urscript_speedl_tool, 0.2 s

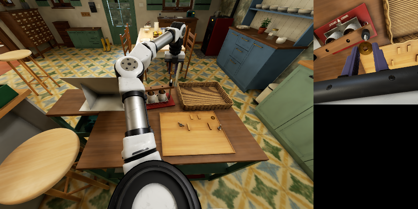R 101 350 619, -1 100 0, 100 1 -1, 26. Base. Camera 609, 0 73 68, 100 0 0

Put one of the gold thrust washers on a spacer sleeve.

speedl(in_tool([-0.002, 0.001, 0.091, 0.00, 0.00, 0.00]), a=5)
rq_move(255)
set_base([0.000, 0.000, 0.00])
